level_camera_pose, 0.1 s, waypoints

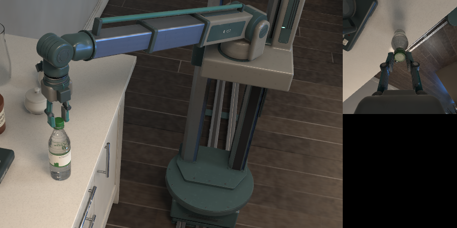R -217 994 1146, 0 100 0, 78 0 63, 30. Camera 1220, 6 64 77, 99 -10 0
R446749536500600500578500563030

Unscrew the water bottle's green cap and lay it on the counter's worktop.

R445750537500600500527500596001
